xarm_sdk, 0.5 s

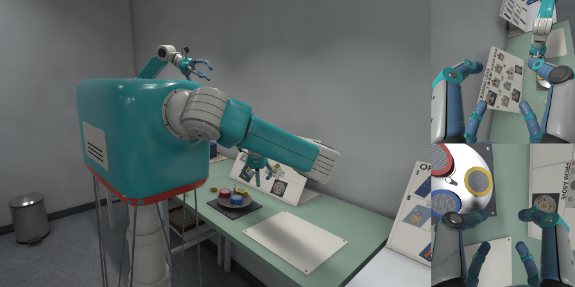R 444 -104 132, 34 16 -93, 64 -76 11, 59, tips 0 -36 123, 36 0 123, 0 36 123, -36 0 123. L 404 184 523, 42 -76 -50, -84 -53 12, 83, tips 0 52 124, 45 0 124, 0 -45 124, -45 0 124. Base. Camera -322 -720 532, 64 73 -26, 75 -66 0
right.set_servo_cartesian([444.3, -103.8, 132.3, 173.3, -21.1, 42.6])
right.set_gripper_position(400)
right.move_thumb(0.0, -36.3, 122.9)
right.move_index(36.1, 0.0, 122.5)
right.move_middle(0.0, 36.5, 123.3)
right.move_ring(-36.5, 0.0, 122.9)
left.set_servo_cartesian([403.9, 184.5, 523.4, 166.4, -59.3, -45.7])
left.set_gripper_position(558)
left.move_thumb(0.0, 51.6, 123.6)
left.move_index(44.6, 0.0, 123.5)
left.move_middle(0.0, -44.6, 123.5)
left.move_ring(-44.6, 0.0, 123.5)
base.move(0.0, 0.0, 0.0)

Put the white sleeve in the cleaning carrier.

right.set_servo_cartesian([464.1, -217.9, 143.0, 165.0, -20.3, 44.1])
right.set_gripper_position(401)
right.move_index(37.1, 0.0, 123.5)
right.move_middle(0.0, 36.2, 123.4)
right.move_ring(-36.1, 0.0, 122.8)
left.set_servo_cartesian([378.7, 180.6, 443.1, 172.9, -40.5, -40.6])
left.set_gripper_position(295)
left.move_thumb(0.0, 31.5, 123.6)
left.move_index(22.5, 0.0, 123.6)
left.move_middle(0.0, -22.5, 123.6)
left.move_ring(-22.5, 0.0, 123.6)
base.move(0.1, 0.0, 0.0)
